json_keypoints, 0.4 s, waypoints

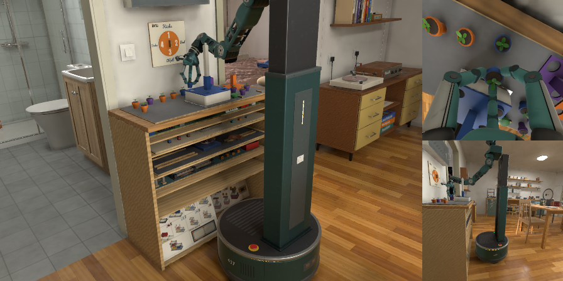R 585 9 915, 2 15 -99, -11 -98 -16, 33, tips 0 -22 152, 22 13 152, -23 13 152. Base. Camera -976 1150 1307, 72 -59 -37, -65 -76 -4
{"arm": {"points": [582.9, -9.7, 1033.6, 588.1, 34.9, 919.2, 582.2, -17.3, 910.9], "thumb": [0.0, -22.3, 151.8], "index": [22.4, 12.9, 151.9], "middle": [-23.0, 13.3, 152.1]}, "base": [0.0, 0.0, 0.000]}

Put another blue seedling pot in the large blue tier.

{"arm": {"points": [496.1, 35.7, 1163.5, 522.3, 83.4, 1054.9, 508.4, 49.7, 1043.5], "thumb": [0.0, -15.2, 149.0], "index": [12.2, 7.4, 148.1], "middle": [-11.7, 6.7, 147.6]}}
